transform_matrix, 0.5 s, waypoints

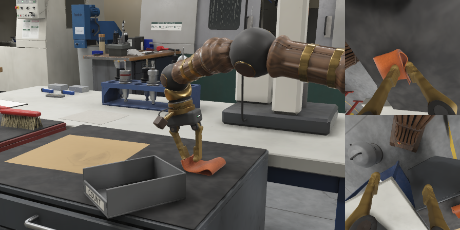R 364 15 1031, 0 0 -100, 0 100 0, 100. L 550 458 910, -12 -18 -98, 73 65 -21, 15. Camera -406 832 1250, 92 -31 -22, -32 -95 0
right matrix: -1.000 -0.001 -0.002 0.364 -0.001 1.000 -0.003 0.015 0.002 -0.003 -1.000 1.031; gripper: 0.100
left matrix: -0.673 0.729 -0.124 0.550 0.738 0.651 -0.178 0.458 -0.049 -0.212 -0.976 0.910; gripper: 0.015

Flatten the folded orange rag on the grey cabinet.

right matrix: -1.000 -0.001 -0.001 0.364 -0.001 1.000 -0.002 0.015 0.001 -0.002 -1.000 1.031
left matrix: -0.678 0.735 -0.023 0.562 0.734 0.676 -0.068 0.469 -0.034 -0.063 -0.997 0.930; gripper: 0.035
